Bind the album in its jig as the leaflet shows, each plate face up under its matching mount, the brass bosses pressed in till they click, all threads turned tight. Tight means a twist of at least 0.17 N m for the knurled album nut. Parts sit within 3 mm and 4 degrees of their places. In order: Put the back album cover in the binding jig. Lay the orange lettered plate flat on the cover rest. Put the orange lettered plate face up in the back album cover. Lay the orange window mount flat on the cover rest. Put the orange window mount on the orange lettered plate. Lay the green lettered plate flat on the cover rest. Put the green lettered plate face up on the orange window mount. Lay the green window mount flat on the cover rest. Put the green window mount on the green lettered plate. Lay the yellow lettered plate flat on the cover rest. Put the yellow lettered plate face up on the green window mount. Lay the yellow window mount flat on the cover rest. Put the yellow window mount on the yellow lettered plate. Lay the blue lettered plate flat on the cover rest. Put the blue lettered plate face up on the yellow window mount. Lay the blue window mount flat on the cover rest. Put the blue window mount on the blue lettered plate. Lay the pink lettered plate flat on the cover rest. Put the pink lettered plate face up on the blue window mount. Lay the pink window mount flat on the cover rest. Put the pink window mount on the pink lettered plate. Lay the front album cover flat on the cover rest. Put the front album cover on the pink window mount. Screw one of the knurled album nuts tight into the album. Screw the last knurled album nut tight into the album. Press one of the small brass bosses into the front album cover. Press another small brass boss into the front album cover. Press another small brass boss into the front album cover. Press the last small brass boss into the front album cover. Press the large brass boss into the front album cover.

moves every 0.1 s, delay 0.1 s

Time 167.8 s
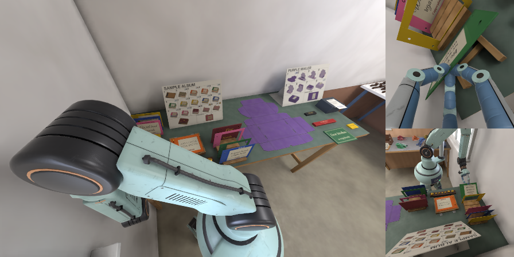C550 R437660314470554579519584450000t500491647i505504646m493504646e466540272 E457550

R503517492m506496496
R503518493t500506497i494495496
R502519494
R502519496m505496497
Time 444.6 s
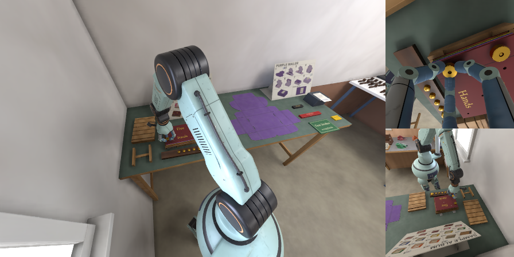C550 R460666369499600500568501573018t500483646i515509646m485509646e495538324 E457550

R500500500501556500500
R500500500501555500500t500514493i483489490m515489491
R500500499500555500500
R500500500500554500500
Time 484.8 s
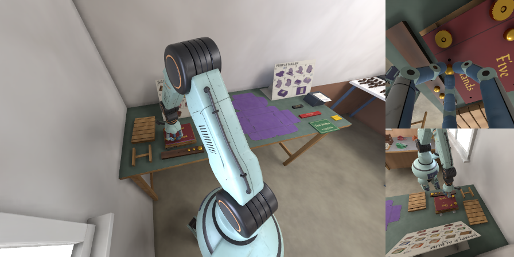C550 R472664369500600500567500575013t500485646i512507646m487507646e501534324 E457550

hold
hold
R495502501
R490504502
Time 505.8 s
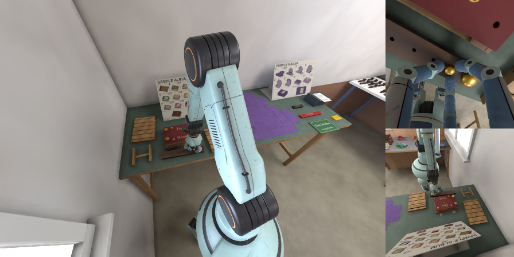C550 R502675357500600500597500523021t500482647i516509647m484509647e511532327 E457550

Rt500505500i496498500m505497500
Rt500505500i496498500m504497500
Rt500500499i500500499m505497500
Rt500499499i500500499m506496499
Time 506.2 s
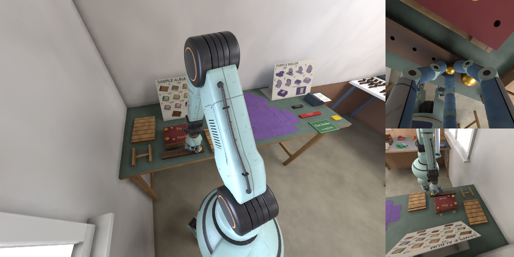C550 R502675356500600500597500523014t500486647i514508647m487508648e511532327 E457550

Rt500503499i497498499m503498499
Rt500507498i492496497m506496496
Ri491495497
Rm506496496
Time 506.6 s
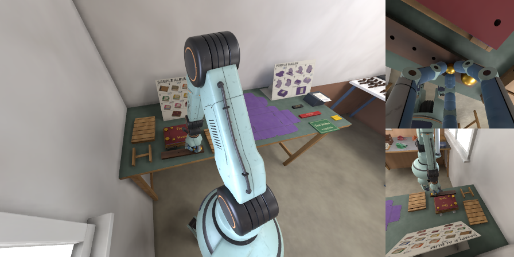C550 R502675356501600500597499523012t500486647i513508647m488507647e511532327 E457550

Ri493495497
hold
R500501500
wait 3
R500500500
Ri494494497m507497497
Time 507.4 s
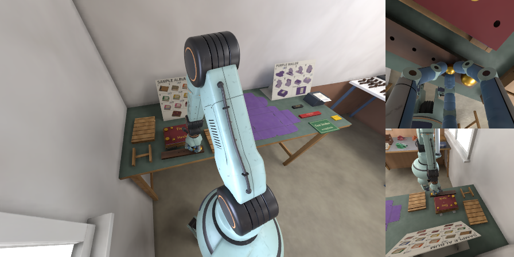C550 R502675357500600500597500523012t500486647i513508647m488507647e511532327 E457550

hold
hold
R500499500
R500497500
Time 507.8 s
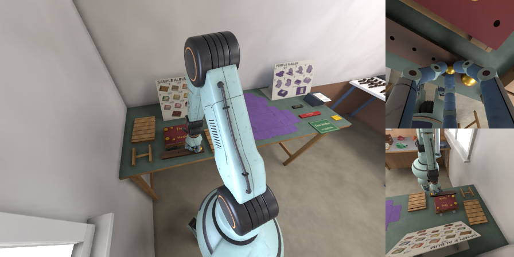C550 R502675356500600500597500523012t500486647i513508647m489507647e511532327 E457550

R500491500
R500484502
R499479511
R497477523
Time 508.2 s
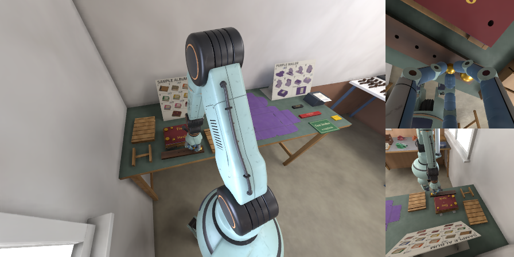C550 R502670357500600500597500523012t500486647i514507647m489507647e513528323 E457550

R496480533
R496485538i493494496m505497498
R497495531
R498504519500500501500
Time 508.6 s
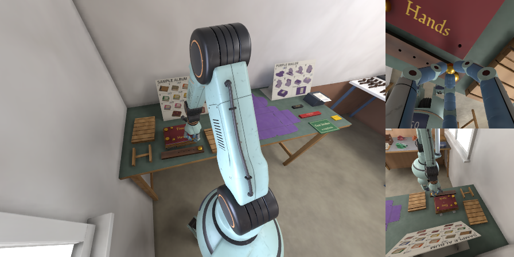C550 R500662370500600500597500523012t500486647i514507647m489507647e514528324 E457550

R499505508
hold
hold
hold
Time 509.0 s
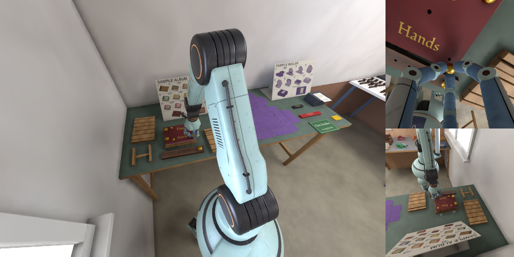C550 R500664375499600500597501523012t500486647i514507647m489507647e514531327 E457550

R496502503
R492504506
R494503505
hold
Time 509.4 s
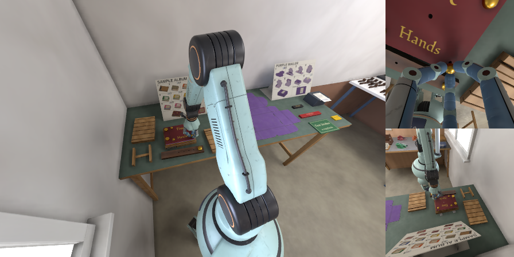C550 R498665376499600500597500523012t500486647i514507647m489507647e513532328 E457550

hold
Rt500507497i491493495m507496497
R501502499t501510495i487491492m511494493
R501503499t501511495i486490492m512493493
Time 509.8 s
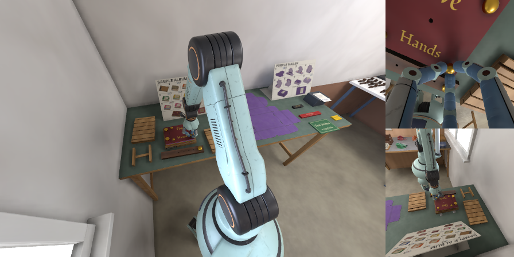C550 R497665377499600500597501523012t500486647i514507647m489507647e513532328 E457550

R501504500
R500505500t501511495m511494494
R500506500
R500506500
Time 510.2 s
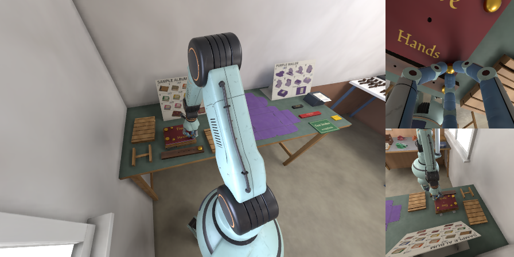C550 R498666376499600500597501523011t500487647i513507647m489506647e513533329 E457550

R500506500
R500500500
hold
hold
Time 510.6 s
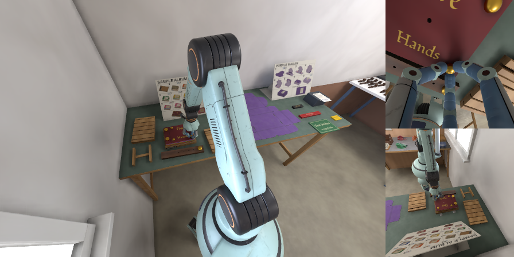C550 R498666377499600500597501523011t500487647i513507647m490506647e513533329 E457550

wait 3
R500499500
R500498499
R500498500
Rt501509496i487491492m507495496
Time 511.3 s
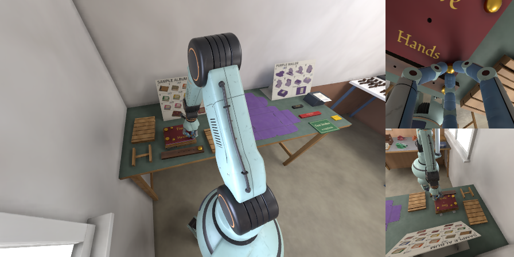C550 R498666376499600500597501523008t500488646i512506647m491506646e513532329 E457550

Rt500502499i494498497m504497498
R500502499
R500500499t500502499i493498497m505497497
R501492498t500498500i497500498m500499498
R504486494500501500500t500490501i505505500m492504500
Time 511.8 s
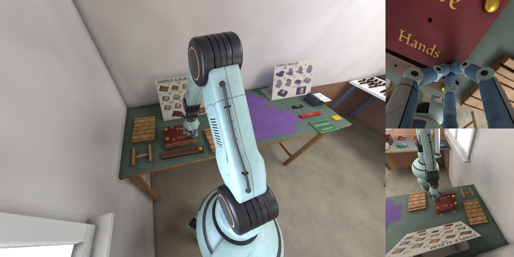C550 R498664376499600500597501523001t500492644i509504645m494504644e513531327 E457550

R513492482500505499500t500484502i513508502m485508502
R523504470499509499500t500486502
R527511466499510500500m491505502
R525514467500509500500
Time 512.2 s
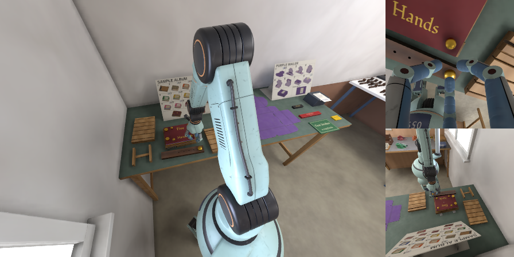C550 R505664367500600500599500514030t500476647i520511647m481511646e516528324 E457550

R517515477500506499500
R509515488500503499500
R503510495
R501504499
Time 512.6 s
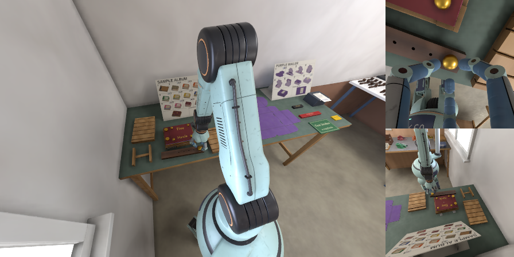C550 R512670358500600500600500506034t500475647i521512647m478512647e518528325 E457550

hold
R500500500
hold
R500502500
R500505501
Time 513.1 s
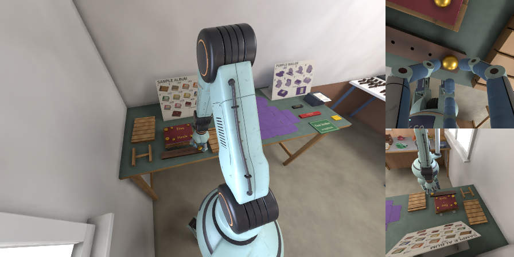C550 R512671358501600500600499506034t500475647i521512647m478512647e518528326 E457550

R500506501
R499505501
R499505501
R500506500
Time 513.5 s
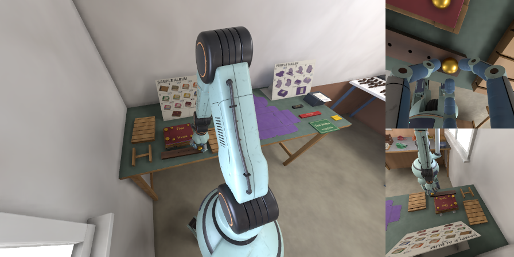C550 R512673359501600500600499506034t500475647i521512647m478512647e517530328 E457550

R500506500
R500505500
R500505500
R500506500
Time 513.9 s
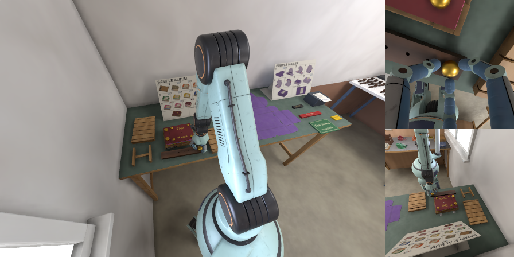C550 R512675359501600500600499506034t500475647i521512647m478512647e516532329 E457550

R500500500
hold
hold
hold
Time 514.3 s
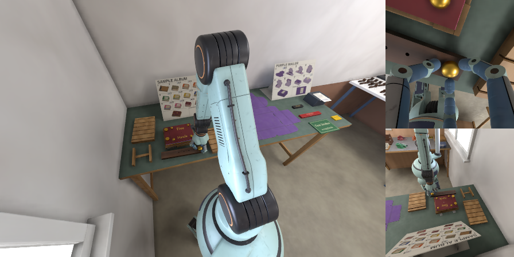C550 R512675359501600500600499506034t500475647i522512647m478513647e517532329 E457550

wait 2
Rt500505500i496498500m505497500
R501501501
Rt500505500i495497500m505497500
Rt500505500i495497500
Rt500503499i496498498m504498498
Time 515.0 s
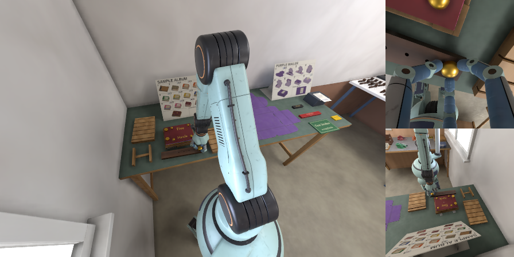C550 R512675359501600500600499506027t500479647i519511647m481511647e517532329 E457550

Rt500506497i493496496m509496496
hold
hold
Rm507496497
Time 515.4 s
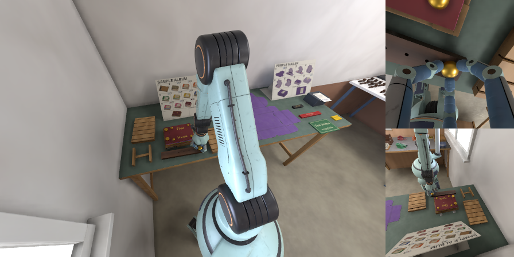C550 R512675359501600500600499506025t500480646i518510646m482510647e517532329 E457550

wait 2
R500499500
R500496500
R500487500
R497478502
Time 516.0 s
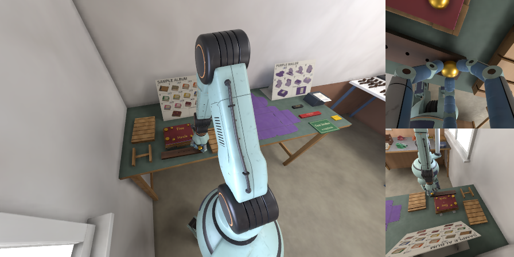C550 R512673359501600500600499506025t500480646i518510646m482510647e517530327 E457550

R486472511499497500500
R474470522499493500500
R465474530500491500500
R460481535500490501500
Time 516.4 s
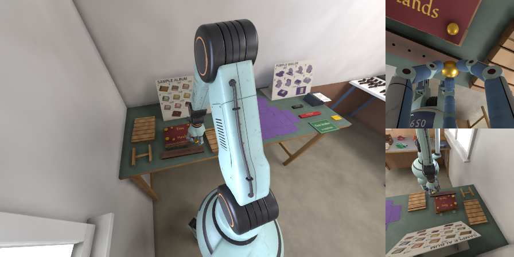C550 R502661367501600500599499515025t500480646i518510646m482510647e515526322 E457550

R458494536500489501500
R460505533500489500500
R470512525500492500500
R483514514500496501500
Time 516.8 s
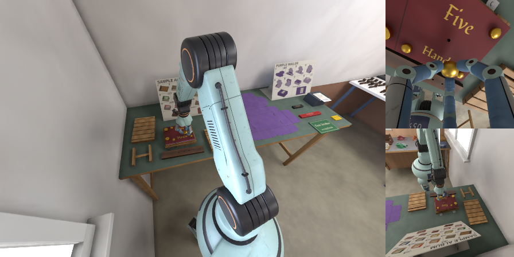C550 R485661381501600499595499530025t500480646i518510646m482510647e508534328 E457550

R494509506
R499503501501499501500
hold
hold
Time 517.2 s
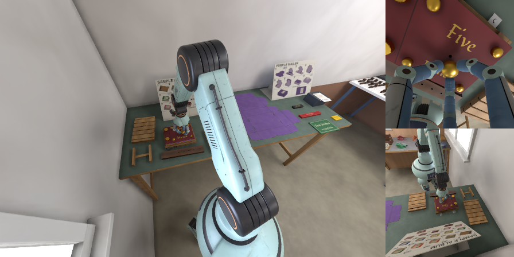C550 R483663382500600499595500532025t500480646i518510646m482510647e506536330 E457550

R496500504
R493501507i493498497
R492502507
R494503506
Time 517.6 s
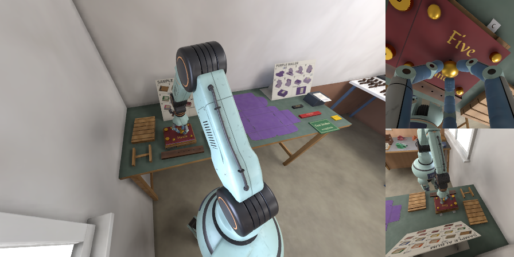C550 R481664384500600499595500532025t500480646i518511646m482510647e506537331 E457550

R497502504
hold
hold
hold
R500501499t500507497i490495496m511494495
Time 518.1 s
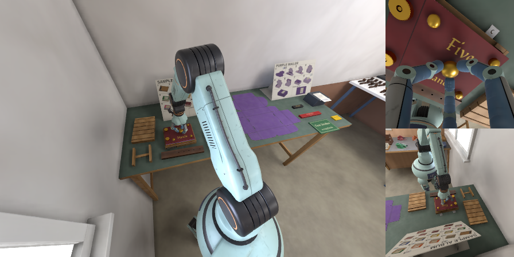C550 R480664386500600500595500532025t500480646i518511646m482510647e505539332 E457550

R501502499t500509496i488494494m513493493
R501504499
R500505500
R500505500i488494495
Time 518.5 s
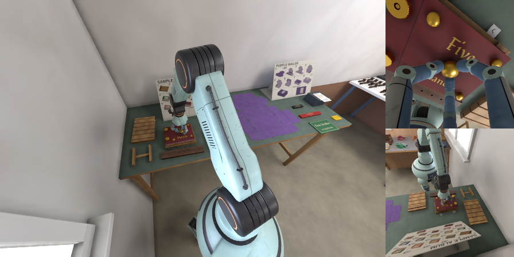C550 R480666385500600499595500532024t500480646i518510646m482510646e505540332 E457550

R500505500
R500506500
hold
R500500501
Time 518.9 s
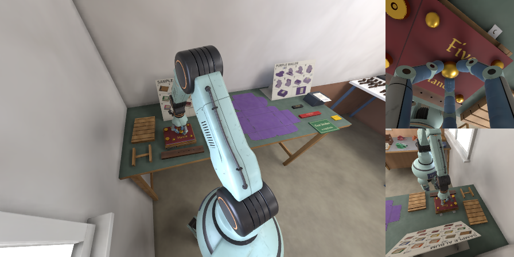C550 R480667386500600500595500532024t500481646i518510646m482510646e504540333 E457550

hold
R500501500
hold
hold
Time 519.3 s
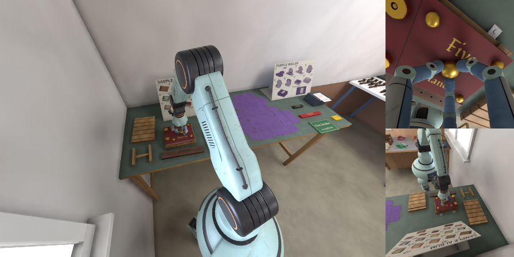C550 R480667385500600500595500532024t500480646i518510646m482510646e504540333 E457550

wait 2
R500499500
R500498500
R500498500
hold
Rt500505498i492496496m508497497
Rt500501500i495498498m504499499
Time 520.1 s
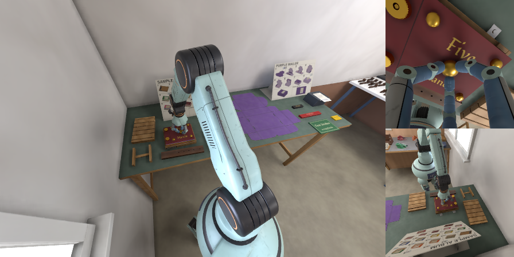C550 R480666385500600500595500532019t500483645i516509646m485508645e505540333 E457550

Ri496498499m503499500
Rt500501500i499499500m501500500
Rt500499500i501500500m500500499
Rt500497500i502502500m498501500
Rt500495500i504503500m496502500
Rt500481500i516509500m483510501
Rt500472501i529516499m471518500
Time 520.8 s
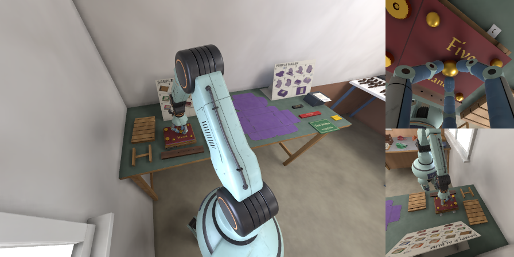C550 R480666385500600500595500532028t500478646i519512646m481510645e505540332 E457550

Rt500477501i522512500m478514501
Ri512507500m488507500
Ri502501500m498501500
R500498500
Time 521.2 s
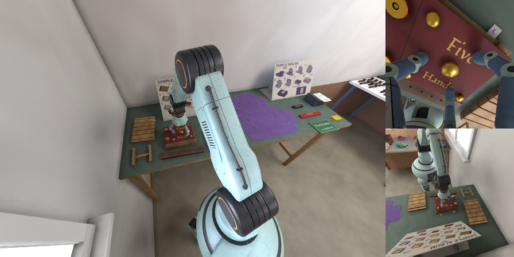C550 R480666385500600500595500532081t500452647i542524646m458524646e505540333 E457550

R500489500
R500478499
R504470492
R508465484
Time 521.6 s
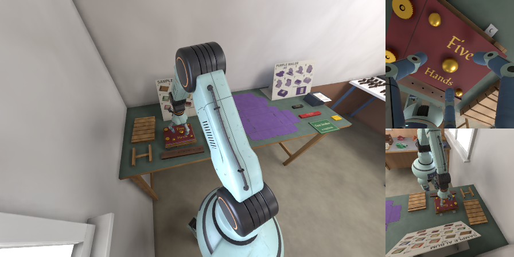C550 R480659385500600500595500532081t500452647i542524646m458524646e507534328 E457550

R512465475
R515465467
R517465464
R518466464
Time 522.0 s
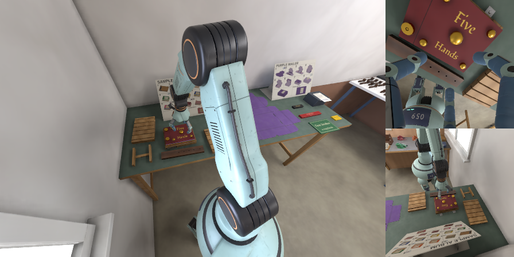C550 R486644373499600500595500532081t500452647i542524646m458524646e514521312 E457550

R517467464
R516468466
R513474473
R509482482
